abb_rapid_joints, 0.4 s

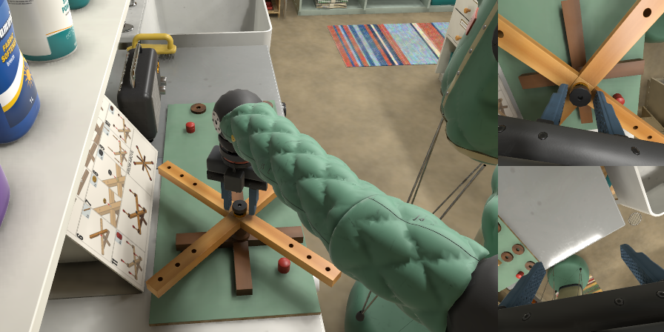R joints 109 59 -105 109 -81 88 -131, 733 -332 270, 0 0 -100, 0 -100 0, 110. L joints 104 78 -115 129 85 -79 -41, 561 404 117, 0 0 -100, -100 4 0, 39. Torso joints 702. Camera 399 1017 769, 17 -73 -66, -97 -24 1
T_ROB_R: MoveAbsJ [109.2,58.6,-105.2,109.2,-80.6,87.9,-130.9], vmax, fine, tool0;
T_ROB_R: g_MoveTo 110.0;
T_ROB_L: MoveAbsJ [104.2,77.8,-114.9,129.3,85.0,-79.2,-40.9], vmax, fine, tool0;
T_ROB_L: g_MoveTo 38.7;
Set_torso [702.3];

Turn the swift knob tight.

T_ROB_R: MoveAbsJ [109.1,58.6,-105.2,109.2,-80.6,87.8,-130.9], vmax, fine, tool0;
T_ROB_L: MoveAbsJ [102.8,77.9,-113.3,129.4,84.7,-79.6,10.4], vmax, fine, tool0;
